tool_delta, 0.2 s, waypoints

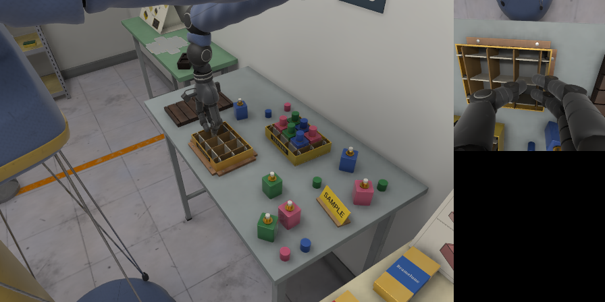R -109 681 936, 3 100 -8, -48 8 87, 7, tips 0 -16 176, 15 14 177, -15 14 177. Base. Camera 748, -5 65 76, 100 8 0

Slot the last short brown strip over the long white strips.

R500500504500500500504t500499500i500503502m500504502 B500500500
